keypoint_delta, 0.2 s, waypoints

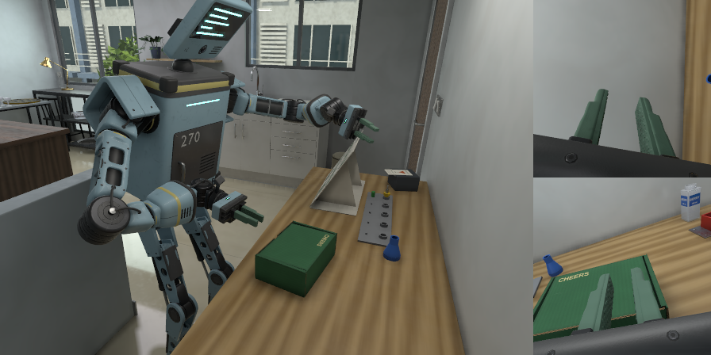R -20 452 849, 85 18 -50, -51 3 -86, 21. L 352 250 1078, 50 25 -83, -23 96 15, 32. Base. Camera 614, 1 35 94, 100 -2 0

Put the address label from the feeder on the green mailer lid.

R500500501 L500500500501501501501501501 B499529505
